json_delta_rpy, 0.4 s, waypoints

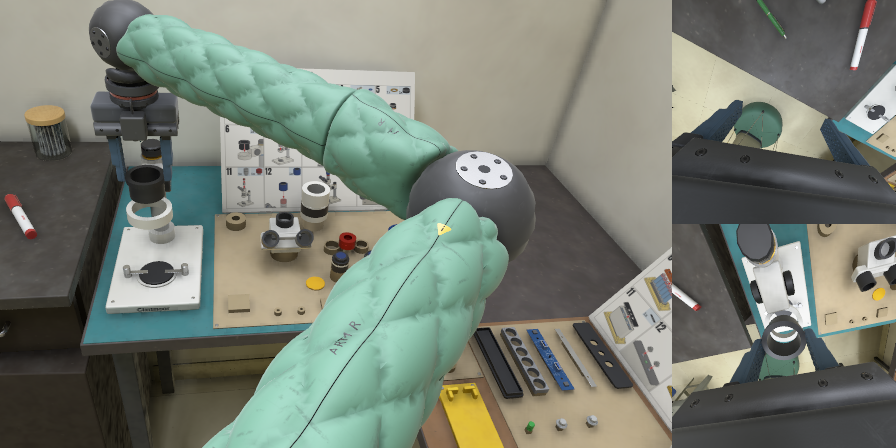R 815 -83 227, 2 0 -100, 23 -97 0, 56. L 671 239 255, 0 0 -100, 50 -87 0, 110. Camera 117 -381 680, 81 0 -59, 7 -99 10

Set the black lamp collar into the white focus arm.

{"right": {"position": {"x": 0.2, "y": 0.2, "z": -18.7}, "rotation": {"roll": 0.1, "pitch": 0.1, "yaw": 0.2}, "grip": 0.42}, "left": {"position": {"x": 0.0, "y": -0.9, "z": 0.0}}}
